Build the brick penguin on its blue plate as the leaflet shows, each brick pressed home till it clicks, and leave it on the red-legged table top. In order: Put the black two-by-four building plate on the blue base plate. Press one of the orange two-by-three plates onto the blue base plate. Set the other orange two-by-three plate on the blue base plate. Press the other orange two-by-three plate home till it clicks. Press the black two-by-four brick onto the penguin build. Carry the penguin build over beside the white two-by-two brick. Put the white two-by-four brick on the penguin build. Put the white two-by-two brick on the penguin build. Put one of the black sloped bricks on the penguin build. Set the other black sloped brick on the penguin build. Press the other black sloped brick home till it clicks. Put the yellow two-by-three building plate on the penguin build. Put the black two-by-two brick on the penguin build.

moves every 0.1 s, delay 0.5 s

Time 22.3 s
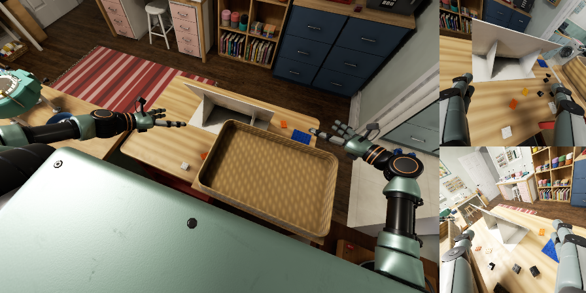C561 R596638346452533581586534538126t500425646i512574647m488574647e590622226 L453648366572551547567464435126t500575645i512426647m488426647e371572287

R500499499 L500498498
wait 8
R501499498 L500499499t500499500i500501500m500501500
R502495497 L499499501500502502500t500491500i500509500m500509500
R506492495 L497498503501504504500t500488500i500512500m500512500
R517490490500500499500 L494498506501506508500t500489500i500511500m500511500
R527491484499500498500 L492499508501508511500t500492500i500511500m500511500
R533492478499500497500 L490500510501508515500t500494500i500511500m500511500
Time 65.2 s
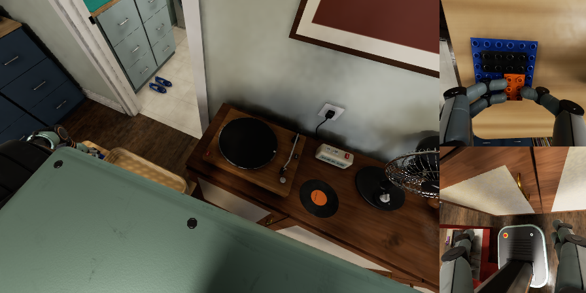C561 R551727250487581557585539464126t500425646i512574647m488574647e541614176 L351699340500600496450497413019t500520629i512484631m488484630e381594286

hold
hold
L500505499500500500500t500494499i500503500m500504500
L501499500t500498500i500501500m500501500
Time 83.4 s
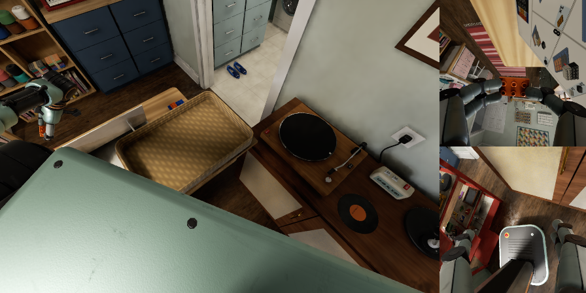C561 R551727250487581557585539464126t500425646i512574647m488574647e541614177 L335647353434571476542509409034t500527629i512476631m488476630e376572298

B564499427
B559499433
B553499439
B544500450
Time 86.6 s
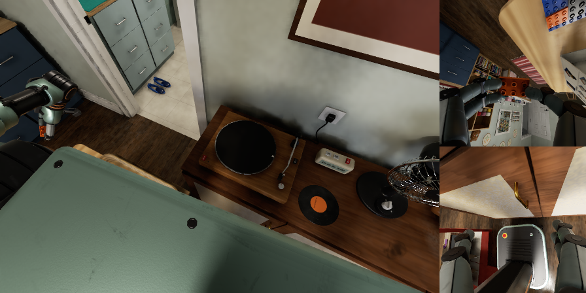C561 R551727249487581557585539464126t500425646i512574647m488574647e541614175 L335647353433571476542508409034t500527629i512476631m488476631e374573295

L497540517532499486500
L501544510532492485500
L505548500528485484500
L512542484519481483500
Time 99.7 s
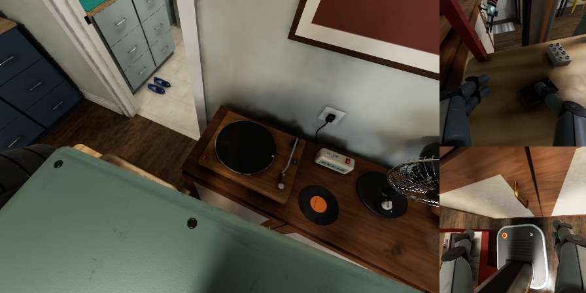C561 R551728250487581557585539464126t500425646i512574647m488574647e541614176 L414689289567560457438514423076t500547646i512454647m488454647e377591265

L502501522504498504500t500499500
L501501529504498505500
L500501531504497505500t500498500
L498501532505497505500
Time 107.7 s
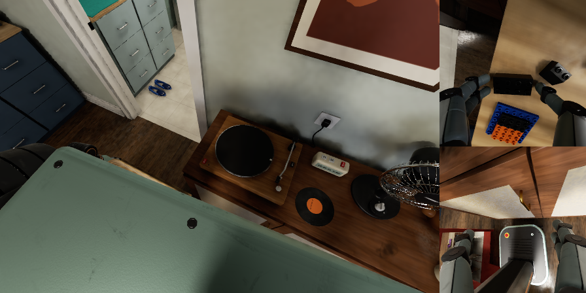C561 R551727250487581557585539464126t500425646i512574647m488574647e541614175 L380703328500600502481502402075t500546646i512455647m488455647e375587272

Lt500476494i500517497m500518497
Li500518496m500518496
Lt500474494i500521496m500521496
Lt500475494
hold
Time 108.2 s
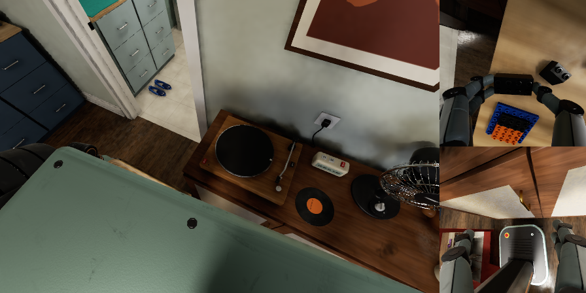C561 R551727250487581557585539464126t500425646i512574647m488574647e541614175 L380703328500600502481502402060t500539646i512462647m488462647e375587272

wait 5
L501495500
L499489501501501501500
L487481504503507504500
L475476507505514507500
L464480507503519505500
L461490504499519501500
L462499501496515498500
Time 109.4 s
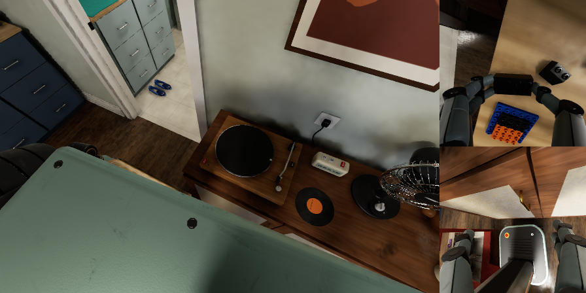C561 R551727250487581557585539464126t500425646i512574647m488574647e541614175 L380702328500600502481502402058t500538645i512463647m488463646e374585273

L472505499495509495500
L485507498496505495500
L495505498
L500502499
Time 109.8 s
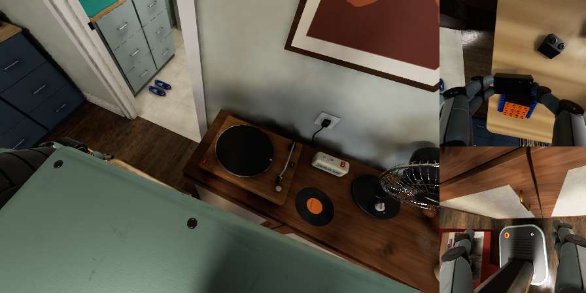C561 R551727250487581557585539464126t500425646i512574647m488574647e541614175 L368694331495600507461505408058t500538645i512463647m488463646e370571281

hold
hold
hold
L500500500
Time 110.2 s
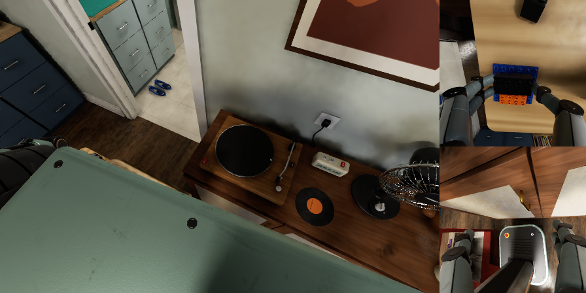C561 R551727250487581557585539464126t500425646i512574647m488574647e541614175 L358696331501600502451502413058t500538645i512463647m488463646e373579278

L499501500
L499501500
L499502500
L500502501
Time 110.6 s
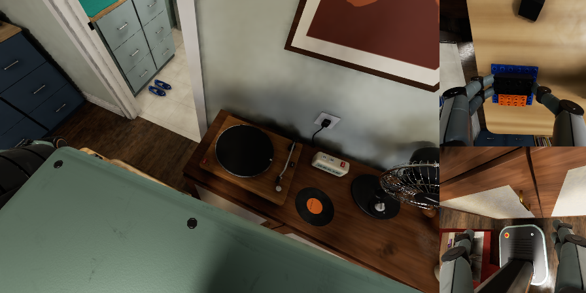C561 R551727250487581557585539464126t500425646i512574647m488574647e541614175 L358697331501600502450502413058t500538645i512463647m488463646e372580278

L500502501
L500501499
L499501499
hold
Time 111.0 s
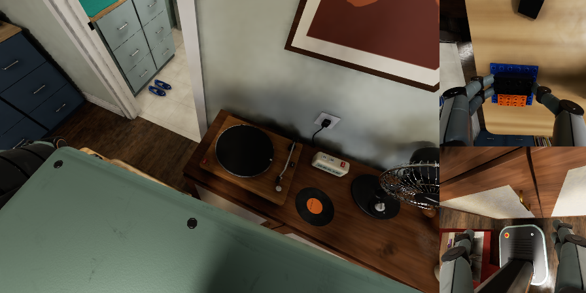C561 R551727250487581557585539464126t500425646i512574647m488574647e541614175 L357698331501600502450502413058t500538645i512463647m488463646e373582278

L500501501
L501504500
L501506500
L501509499
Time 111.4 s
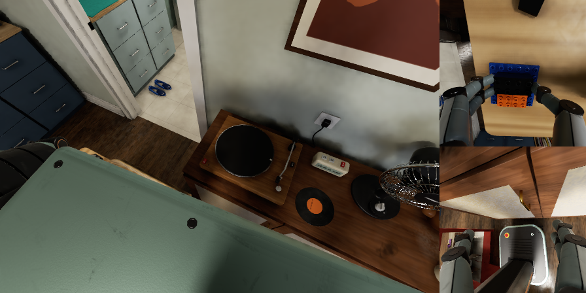C561 R551727250487581557585539464126t500425646i512574647m488574647e541614175 L357699331501600502450502413058t500538645i512463647m488463646e374583277

L501512499500500500500
L501513499
hold
L501510499
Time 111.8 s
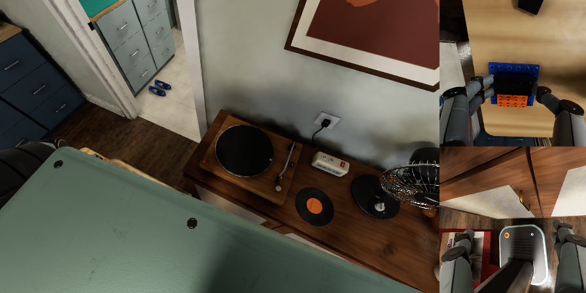C561 R550727250487581557585539464126t500425646i512574647m488574647e540614176 L356699332501600502450502413058t500538645i512463646m488463646e374585278

hold
hold
L500500499500500500500
L500490501501500501500
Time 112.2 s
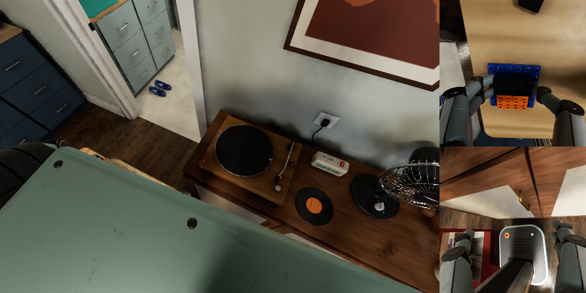C561 R550728250487581557585539464126t500425646i512574647m488574647e540614176 L356701332500600502450502413058t500538645i512464646m488464646e375587278

L497481510503499504500
L494475519505498507500
L491480526508497512500
L488487532512496517500
L484493536516495518500
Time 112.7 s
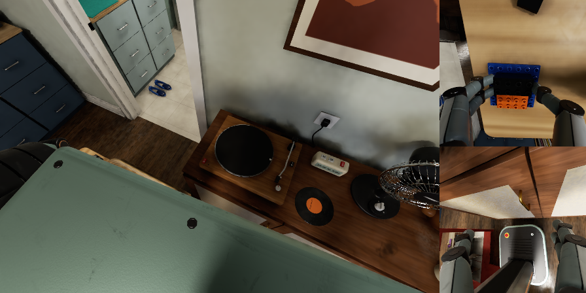C561 R551727250487581557585539464126t500425646i512574647m488574647e541614175 L356699332499600503450502413058t500538645i512463646m488464646e374584277

L481495538519494518500
R500500500 L476494540519493515500
L471490545518491510500
L469479538513489504500
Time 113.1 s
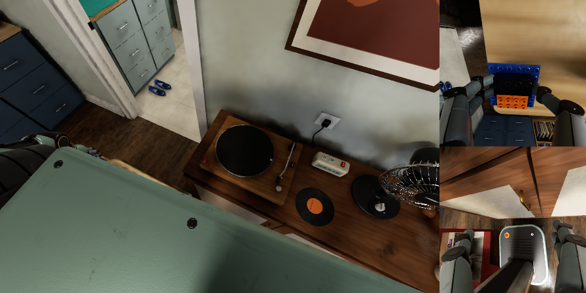C561 R551727250487581557585539464126t500425646i512574647m488574647e541614175 L352692342483598514453504412058t500538645i512463646m488464646e372577281

L470465526508488499500
L475458511500489495500
L485462497491491491500
L494466489485494489500
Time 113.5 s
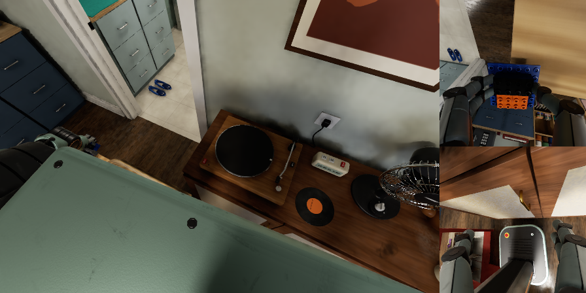C561 R551727250487581557585539464126t500425646i512574647m488574647e541614175 L342689360462586535460519410058t500538645i512463646m488464646e377588281

L498463485480494487500
L500460482477494485500
L502460482477495485500
L503466482480496488500
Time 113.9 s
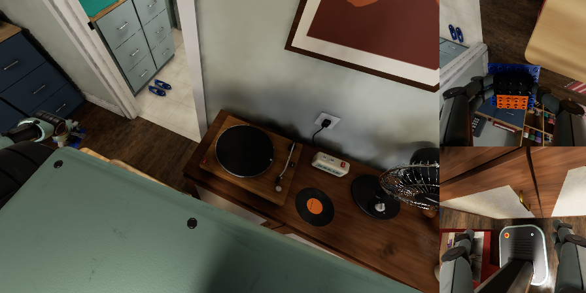C561 R551727249487581557585539464126t500425646i512574647m488574647e541614175 L331675366463588529476521405058t500538645i512463646m488464646e373576288

L505471481483497490500
L505473482486498492500
L504479485491499495500
L503487491495499498500
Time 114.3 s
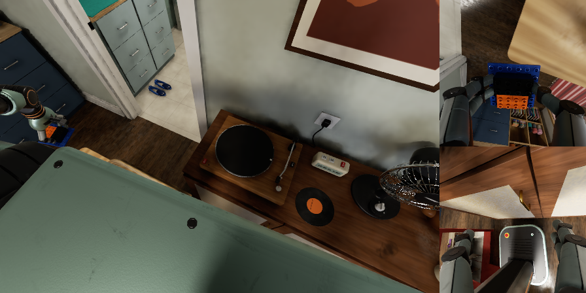C561 R551727249487581557585539464126t500425646i512574647m488574647e541614175 L330660359479598499486495401058t500538645i512463646m488464646e373567295

hold
L502498498
hold
hold
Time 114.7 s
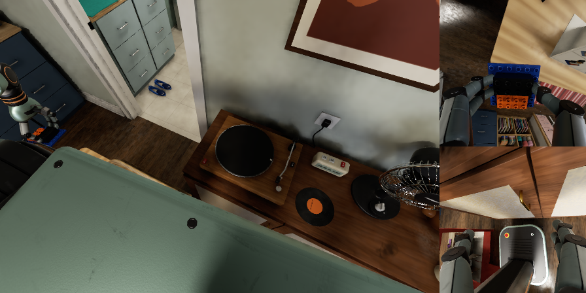C561 R551727249487581557585539464126t500425646i512574647m488574647e541614175 L332649352491597479487478403058t500538645i512463646m488464646e375567299

L501498499
hold
hold
B499500501
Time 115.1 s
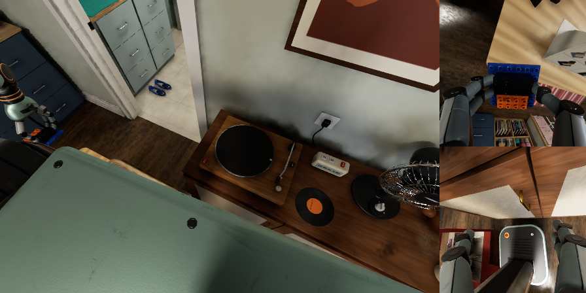C561 R551727249487581557585539464126t500425646i512574647m488574647e541614175 L332648351491597477488476404058t500538645i512463646m488464646e375567299

B498500503
B498500504
B498500504
B497500504
B496500504
B496500505
B496500506
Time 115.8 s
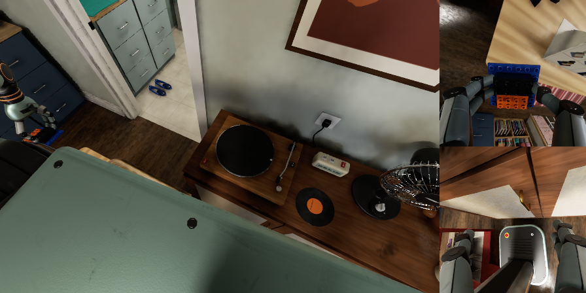C561 R551727249487581557585539464126t500425646i512574647m488574647e541614175 L332648351491597477488476404058t500538645i512463646m488464646e374567298

B496501507
B496501507
B495500507
B495500507
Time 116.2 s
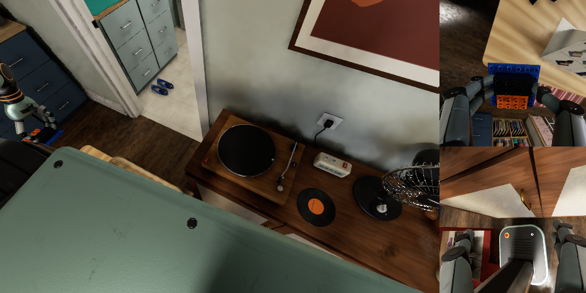C561 R551727249487581557585539464126t500425646i512574647m488574647e541614175 L332648351491597477488476404058t500538645i512463646m488464646e374567298

B495500508
B495500508
B494500508
B494500508
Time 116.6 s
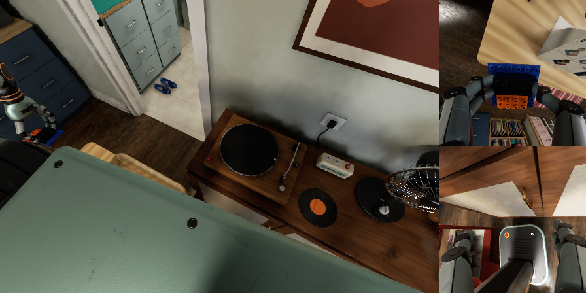C561 R551727249487581557585539464126t500425646i512574647m488574647e541614175 L332648351491597477488476404058t500538645i512463646m488464646e374567298

B494500509
B494500509
B495501508
B495501508
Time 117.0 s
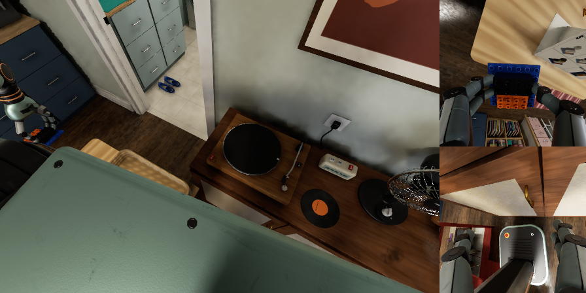C561 R551727249487581557585539464126t500425646i512574647m488574647e541614175 L332648351491597477488476404058t500538645i512463646m488464646e374567298

B495500508
B495500507
B495500507
B495500507
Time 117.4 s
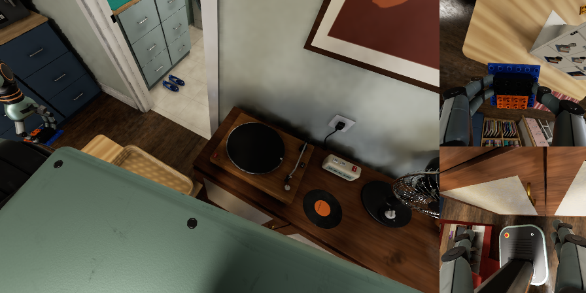C561 R551727249487581557585539464126t500425646i512574647m488574647e541614175 L332648351491597477488476404058t500538645i512463646m488464646e374567298

B496500507
B496500506
B496500505
B497500504
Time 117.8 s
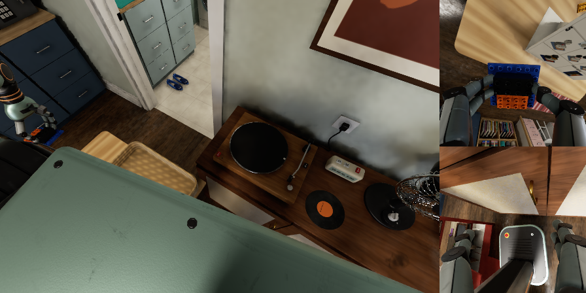C561 R551727249487581557585539464126t500425646i512574647m488574647e541614175 L332648351491597477488476404058t500538645i512463646m488464646e374567298

B498501504
B498501504
hold
B498500502
